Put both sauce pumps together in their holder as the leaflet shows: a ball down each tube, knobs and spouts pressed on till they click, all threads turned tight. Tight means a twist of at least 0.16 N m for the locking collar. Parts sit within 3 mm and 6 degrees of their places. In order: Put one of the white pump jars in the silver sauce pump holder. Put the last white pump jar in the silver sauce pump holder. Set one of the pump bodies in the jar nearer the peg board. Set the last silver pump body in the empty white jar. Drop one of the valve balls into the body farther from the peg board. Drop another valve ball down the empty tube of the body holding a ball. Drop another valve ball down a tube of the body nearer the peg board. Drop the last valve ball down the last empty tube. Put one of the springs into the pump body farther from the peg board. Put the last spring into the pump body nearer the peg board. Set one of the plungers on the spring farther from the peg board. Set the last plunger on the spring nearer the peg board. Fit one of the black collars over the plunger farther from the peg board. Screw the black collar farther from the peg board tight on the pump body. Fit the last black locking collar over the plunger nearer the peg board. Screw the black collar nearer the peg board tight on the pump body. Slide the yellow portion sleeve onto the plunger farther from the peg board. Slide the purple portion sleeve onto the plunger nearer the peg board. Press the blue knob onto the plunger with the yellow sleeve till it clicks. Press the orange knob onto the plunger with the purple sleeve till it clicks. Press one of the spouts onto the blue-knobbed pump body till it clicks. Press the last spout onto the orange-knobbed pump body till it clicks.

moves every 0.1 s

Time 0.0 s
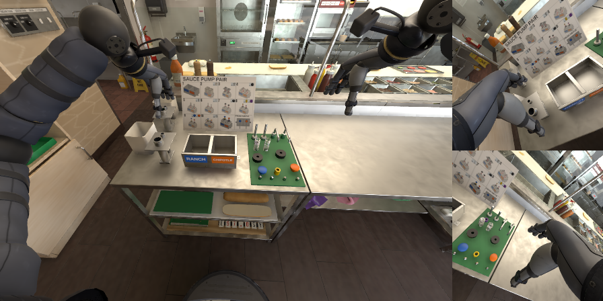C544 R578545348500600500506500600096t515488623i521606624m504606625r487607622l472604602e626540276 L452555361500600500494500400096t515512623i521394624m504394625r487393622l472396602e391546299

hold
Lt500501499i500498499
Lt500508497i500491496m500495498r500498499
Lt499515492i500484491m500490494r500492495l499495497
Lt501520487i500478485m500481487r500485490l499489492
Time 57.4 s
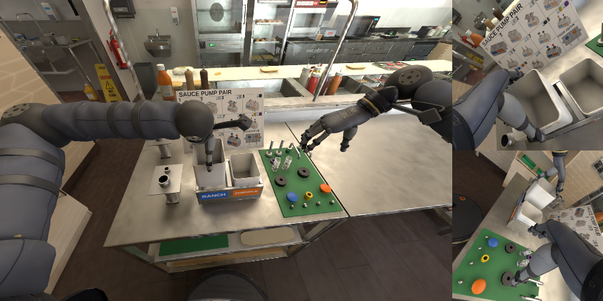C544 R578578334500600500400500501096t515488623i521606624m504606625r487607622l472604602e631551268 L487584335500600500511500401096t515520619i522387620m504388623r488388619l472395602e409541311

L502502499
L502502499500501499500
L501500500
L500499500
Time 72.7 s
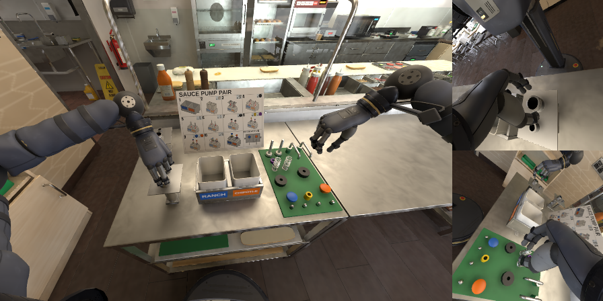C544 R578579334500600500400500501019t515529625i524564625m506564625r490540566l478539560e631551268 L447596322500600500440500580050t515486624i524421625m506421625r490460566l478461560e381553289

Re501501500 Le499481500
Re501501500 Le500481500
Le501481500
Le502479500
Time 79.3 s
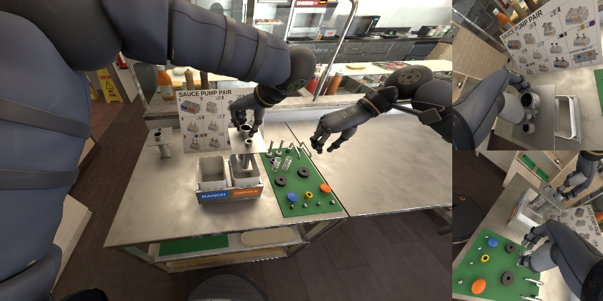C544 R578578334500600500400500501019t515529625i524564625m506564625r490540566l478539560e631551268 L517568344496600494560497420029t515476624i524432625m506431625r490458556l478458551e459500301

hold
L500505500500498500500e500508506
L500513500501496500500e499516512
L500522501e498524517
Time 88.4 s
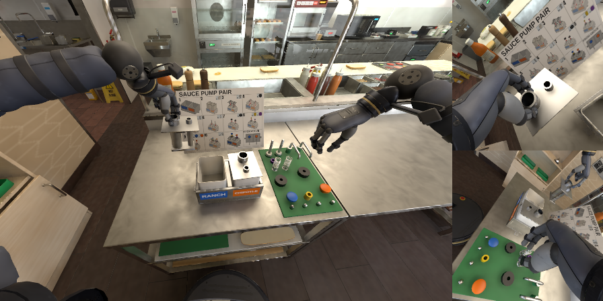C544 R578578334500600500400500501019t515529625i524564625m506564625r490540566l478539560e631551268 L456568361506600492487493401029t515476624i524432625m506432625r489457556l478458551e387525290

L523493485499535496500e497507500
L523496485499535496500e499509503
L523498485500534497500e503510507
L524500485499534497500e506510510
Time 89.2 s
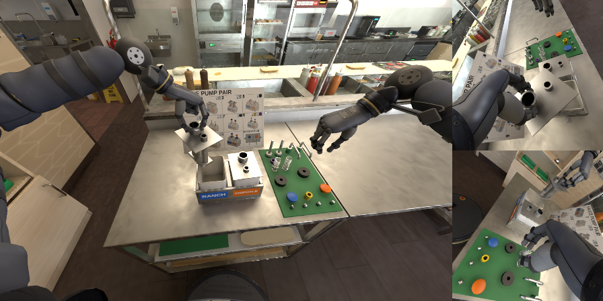C544 R578578334500600500400500501019t515529625i524564625m506564625r490540566l478539560e631551268 L477567347502599487407497464029t515476624i524432625m506432625r489457556l478458551e392533298

L522499485500533498500e522507519
L521500486500530498500e523506518
L516500489499523498500e519505514
L510501493499515499500e513504509
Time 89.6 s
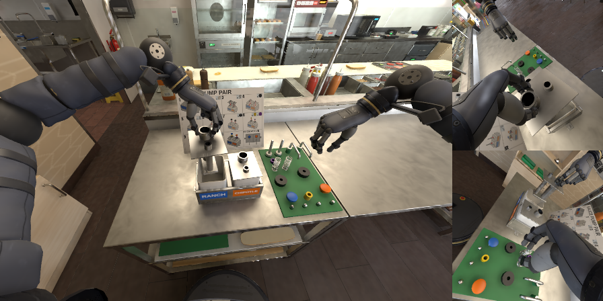C544 R578578334500600500400500501019t515529625i524564625m506564625r490540566l478539560e631551268 L486567341499599486400500508029t515476624i524432625m506432625r489457556l478458551e401536306

L504500496500507499500e506501504
L501499498
L499498499499500500500
hold
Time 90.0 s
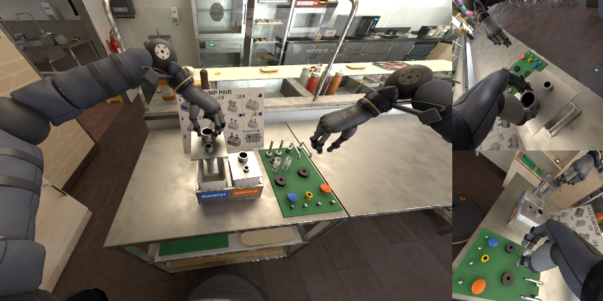C544 R578578334500600500400500501019t515529625i524564625m506564625r490540566l478539560e631551268 L487568340499599486401501514029t515476624i524432625m506432625r489457556l478458551e403536307

hold
L501505501498500500500
L500513502497501500500
L500522502
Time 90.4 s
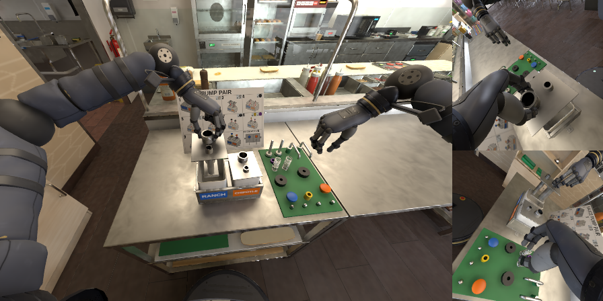C544 R578578334500600500400500501019t515529625i524564625m506564625r490540566l478539560e631551268 L487571341499599484401501515029t515476624i524432625m506432625r489457556l478458551e403538308

L500528501
L500533499
L500536499e498513500
L500534499
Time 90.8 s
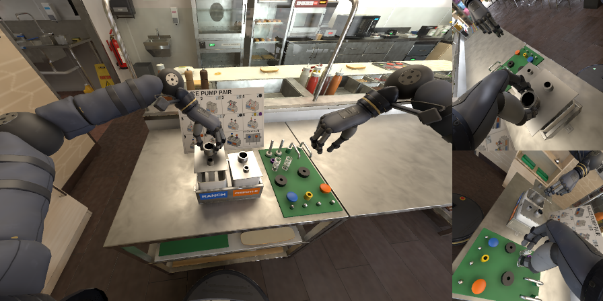C544 R578578334500600500400500501019t515529625i524564625m506564625r490540566l478539560e631551268 L487586341499599483401501515029t515476624i524432625m506432625r489457556l478458551e403544308

L500528499
L500520499
L500513499
L500509500
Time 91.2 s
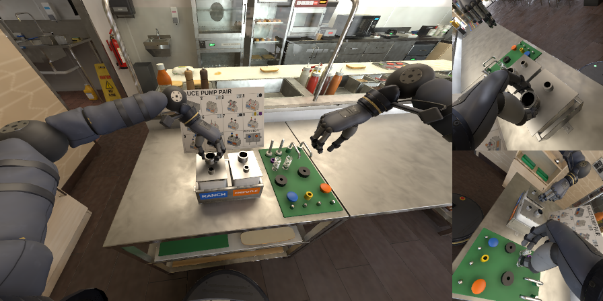C544 R578578334500600500400500501019t515529625i524564625m506564625r490540566l478539560e631551268 L487596341499599483401501515029t515476624i524432625m506432625r489457556l478458551e402549307

L500508500
hold
hold
R496508495500501500500 L500501499t501478494i498513497m500510497
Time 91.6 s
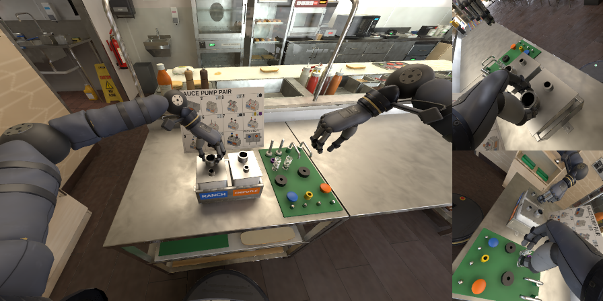C544 R578578334500600500400500501019t515529625i524564625m506564625r490540566l478539560e631551268 L487598341499599484401501515029t515476624i524432625m506432625r489457556l478458551e402550308

R492517489500502500500 L500500499t500492498i499504499m500504499
R488527483500503500500 Lt500501500i500499500m500499500
R484535479500504500500 Lt500502500i500498500m500498500
R481540476500504500500 Lt500503500i500497500m500497500
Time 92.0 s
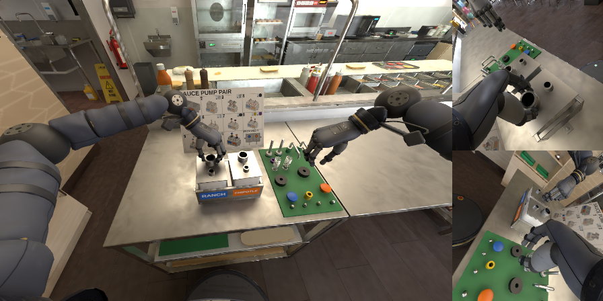C544 R573589327500600499400500505019t515529625i524564625m506564625r490540566l478539560e634554262 L487598341499599484401501515033t515478624i524430626m506430625r489457556l478458551e402550308

R480541475500504500500e506505482 Lt500503500i500496500m500496500
R480541476501504500500 L500499500t500506500i500494500m500492500r500500503l501502504
R481541477501504501500 Lt500504500m500495500r500501504l500501503
R486540481500504501500 Lt500502500i499497500r501502507l501502506
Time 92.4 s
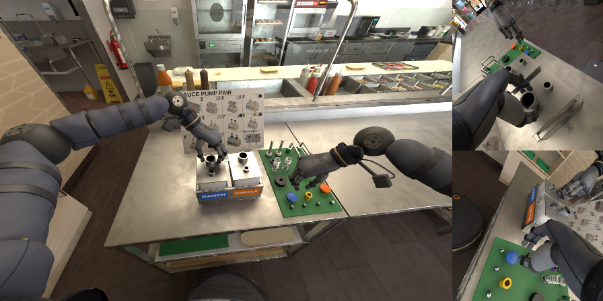C544 R564609317500600500401500511019t515529625i524564625m506564625r490540566l478539560e636558255 L487599341499599483401501515044t515483624i524425626m506424625r490458558l478460553e402551308

R490536487 L500498500r500501504
R494528493500501500500 L500491500t500499500r500499503l500500503
R498521497 L498482500r500500502l500500502
R500511499 L489474498501499500500r500500502l500500502
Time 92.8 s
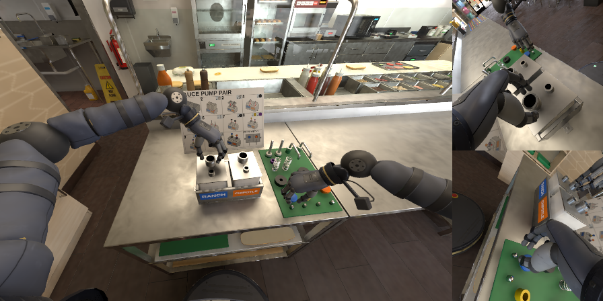C544 R561622313500600500401500514019t515529625i524564625m506564625r490540566l478539560e636561253 L487595341499599483401501515044t515483624i523424626m506423625r490458563l478460557e402549307

L478471496502498500500l501501502
L465478494502497500500r500500501e473489480
L456487492503496500500r500501501e467491473
L452492491504496500500
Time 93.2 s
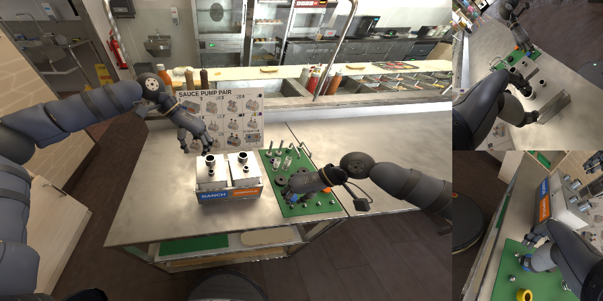C544 R561622313500600500401500514019t515529625i524564625m506564625r490540566l478539560e636561253 L473585339500599487401501510044t515483624i523424626m506423625r490459565l479461559e390544299

L452493491503496500500r500501501
L452493492503496501500
L452493492503496501500
L453493492504496500500
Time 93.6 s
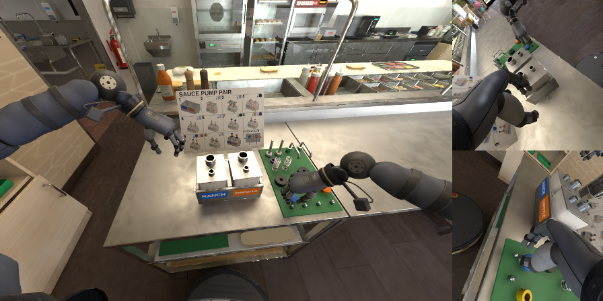C544 R561622313500600500401500514019t515529625i524564625m506564625r490540566l478539560e636561253 L451582335500600493400500504044t515483624i523424626m506423625r490460566l479461559e377545284

L453494491503496500500e479500465
L455494492503496500500e483497467
L460494493503497501500e487499472
L470495495502498501500
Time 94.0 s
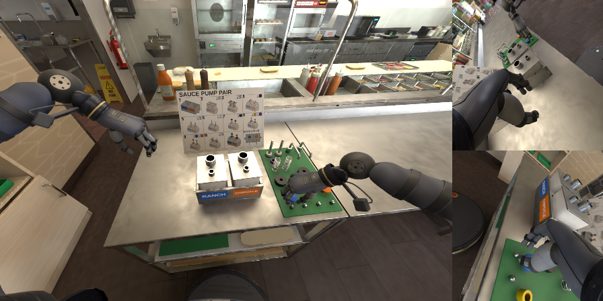C544 R561622313500600500401500514019t515529625i524564625m506564625r490540566l478539560e636561253 L432579332500600499400500498044t515483624i523424626m506423625r490460566l479461559e369545269

L481497497501498500500
L491499499
hold
hold
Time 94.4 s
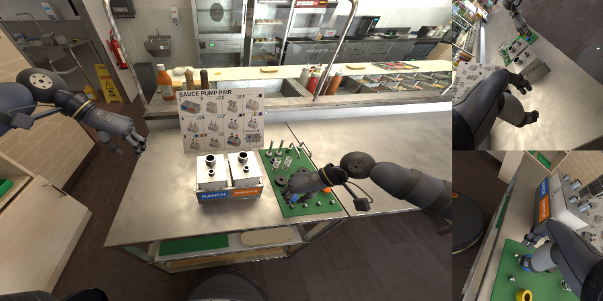C544 R561622313500600500401500514019t515529625i524564625m506564625r490540566l478539560e636561253 L426578331501600500400501496044t515483624i523424626m506423625r490460566l479461559e367546265

L500500500
R500501499
R502503497
R504506496
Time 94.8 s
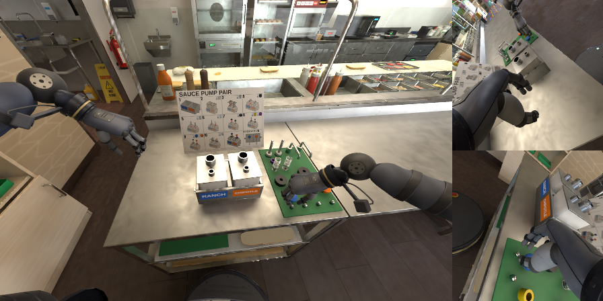C544 R562623312500600500401500514019t515529625i524564625m506564625r490540566l478539560e636561253 L426578331500600500400500496044t515483624i523424626m506423625r490460566l479461559e368546265

R503511497
R501515499
R500515500
R500511500
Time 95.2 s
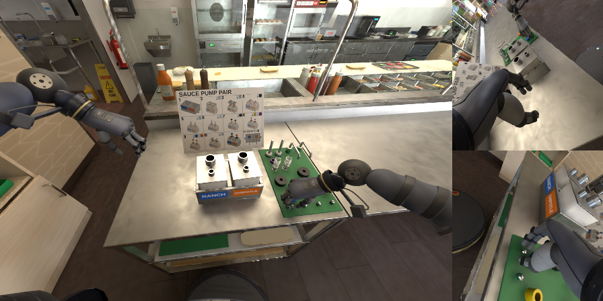C544 R562628311500600500401500514019t515529625i524564625m506564625r490540566l478539560e636563252 L426578331500600500400500496044t515483624i523424626m506423625r490460566l479461559e367546265

R500506499
hold
R500500500
hold
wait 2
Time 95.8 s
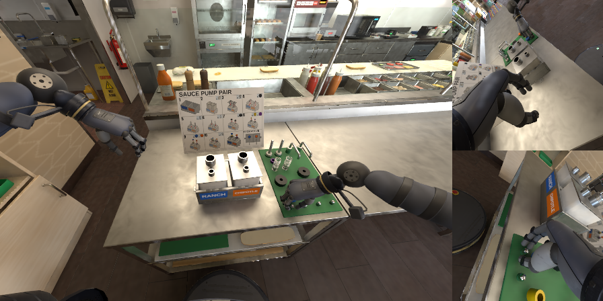C544 R562630311500600500401500514019t515529625i524564625m506564625r490540566l478539560e636563252 L426578331500600500400500496044t515483624i523424626m506423625r490460566l479461559e367546265

Rt500507499i500496500m500496500
hold
Ri500496500m500496500
Rt500504500i500496500m500495500
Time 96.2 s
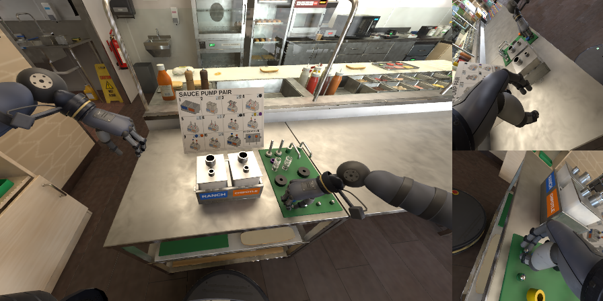C544 R562630311500600500401500514009t515535624i524559625m506560625r490540566l478539560e636563253 L426578331500600500400500496044t515483624i523424626m506423625r490460566l479461559e367546265

Rt500503500i500496500
Rt500498500i500496500m500495500
Ri500495500m500501500
Ri500495500
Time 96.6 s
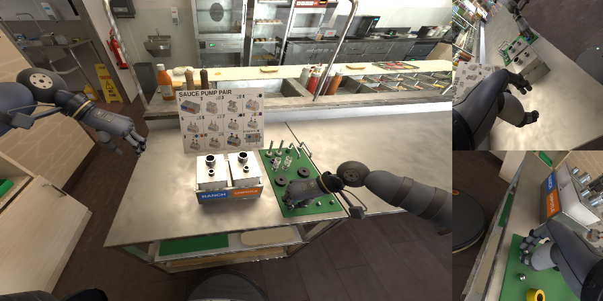C544 R562630311500600500401500514008t515533624i524555626m507557626r490540566l478539560e636563252 L426578331500600500400500496044t515483624i523424626m506423625r490460566l479461559e367546265

Rt500501500i500498500m500499500
Rt500506499i499499499m500496499r500500499l501500499
Rr500500497l501500497
Ri499498499m500496499
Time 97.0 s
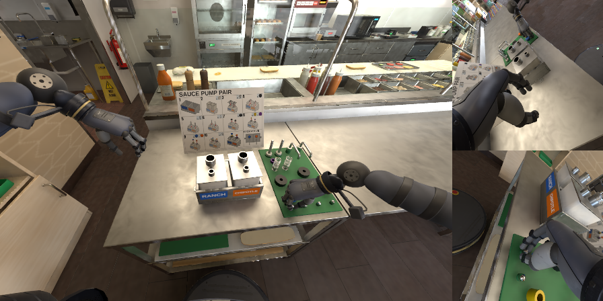C544 R562630311500600500401500514005t515535624i524555625m507557626r490540565l479539558e636563253 L426578331500600500400500496044t515483624i523424626m506423625r490460566l479461559e367546265

R500494500r500500497e500496501
R499485501i499497499m499496498r500500497l500500498e501492501
R492474503500501500500t500505499
R482465506500502500500r500501498l500501498
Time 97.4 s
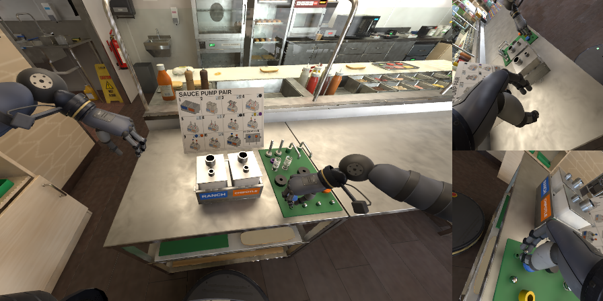C544 R560622313500600500401500515005t515535625i523554625m506556625r490540562l479539556e636561253 L426578331500600500400500496044t515483624i523424626m506423625r490460566l479461559e367546266

R473461510500502500500m500497499
R467462513500503500500
R464464514500504500500
R463464514500504500500
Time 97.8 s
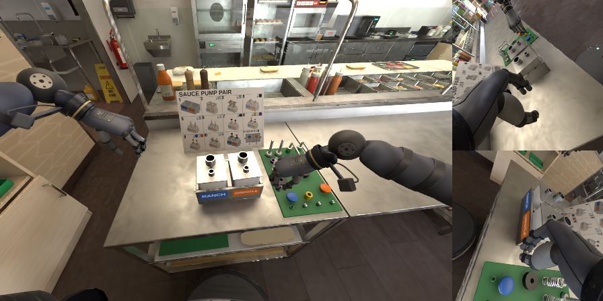C544 R545605318500600500402500520005t515535625i523554625m506556626r490541561l479540555e632560265 L426578331500600500400500496044t515483624i523424626m506423625r490460566l479461559e367546265

R461467515500504500500r500501499l500500499e481490538
R458471516500504500500
R455477517500504500500
R453483518500505501500
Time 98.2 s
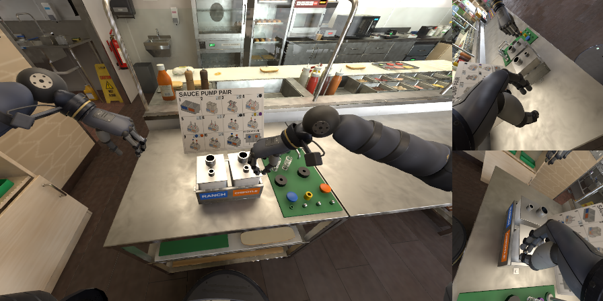C544 R529594324501600499403501525005t515535625i523554625m506556626r490542560l478540554e621556283 L426578331500600500400500496044t515483624i523424626m506423625r490460566l479461559e367546266

R453487519501505501500
R452490519501505500500t499507498r499500499
R451491519500505500500m500496498l500501499e458491533
R451492519500505500500t499508497r500501498e458489529
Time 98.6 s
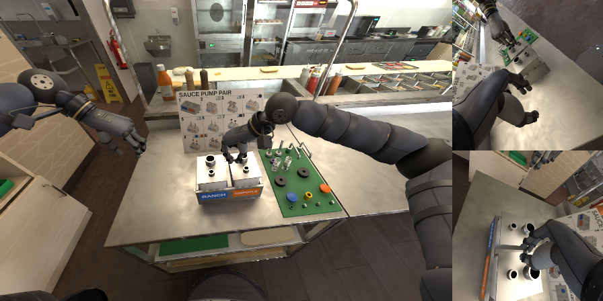C544 R505589334501600499406501533005t515535625i523554625m506556626r490542559l478541554e604554299 L426579331500600500400500496044t515483624i523424626m506423625r490460566l479461559e367546265

R453495518501505501500
R456500517501504500500l501500499
R467505513501503500500t500507498
R483513507
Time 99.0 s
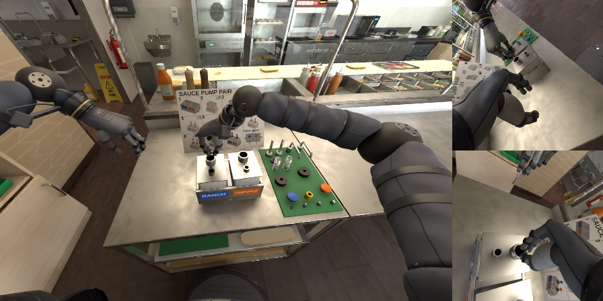C544 R488589340501600499408501538004t514536624i523554625m506556626r490543558l479541552e587550308 L426578331500600500400500496044t515483624i523424626m506423625r490460566l479461559e368546265

R496514502501501501500
R500508500t500504499i500499500
Rr499499501l500500501
hold
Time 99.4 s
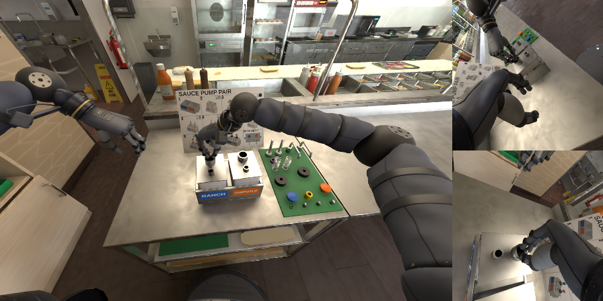C544 R487592341500600500408500539005t515535624i524555626m506556626r490542558l479541553e585553308 L426578331500600500400500496044t515483624i523424626m506423625r490460566l479461559e367546266

hold
Rt500503499m500498499
Rt500501500i500501500m500500501r501501499l500500499
Rt500498500i500502500m500502500
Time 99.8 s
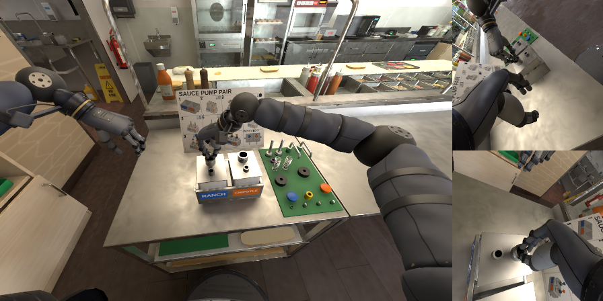C544 R487592341500600500408500539006t515535624i524555626m507557626r490542558l478541553e585553308 L426578331500600500400500496044t515483624i523424626m506423625r490460566l479461559e367546266

Rt500497500i500503500m500503500
Rt500496500i500504500m500504499
Rt500495500i500508500m500506500r500499502l500500502
Rt500497500m500505500l501499504
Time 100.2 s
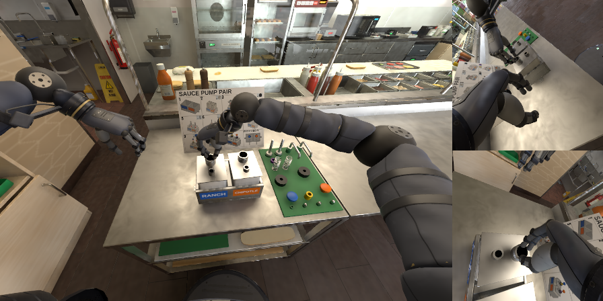C544 R487592341500600500408500539017t514530624i524561625m507562626r491542559l478541553e585553308 L426578331500600500400500496044t515483624i523424626m506423625r490460566l479461559e368546266

Rm500503500r500497504l500499503
Rr500497504l500500503
Rl500500502
R502495500r500500502
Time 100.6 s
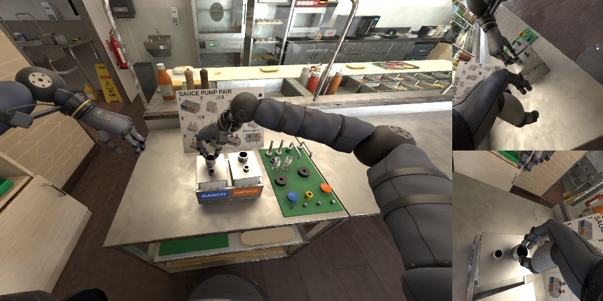C544 R487592341500600500408500539020t514529624i524564626m507564626r491539563l478540557e585553308 L426578331500600500400500496044t515483624i523424626m506423625r490460566l479461559e368546266

R504487499500499500500r499501503l501499503
R514485495500497500500
R530491490500493500500l500500501
R543499487499490500500l500500501e536503483
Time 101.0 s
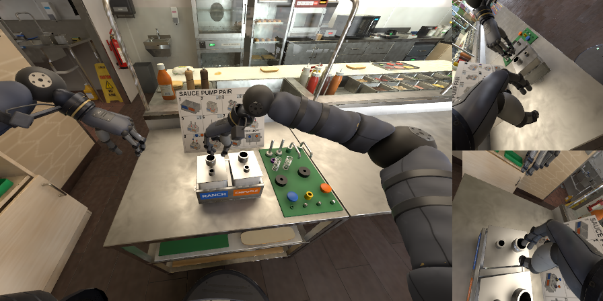C544 R497587338500600500405500532020t514529624i524564626m507564626r490540566l479540559e592551306 L426578331501600500400501496044t515483624i523424626m506423625r490460566l479461559e368546266

R548505485499489500500e540506478
R549507485500489500500e539509475
R548508485500489500500e537509473
R547509485499489500500
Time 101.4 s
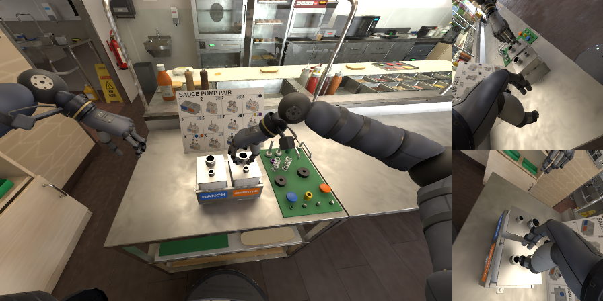C544 R518591331500600501401500516020t514529624i524564626m507564626r490540566l479540560e609555295 L426579331500600500400500496044t515483624i523424626m506423625r490460566l479461559e367546265

R548510485499489499500
R548513485500489499500
R547516485500489500500
R546519485499489500500
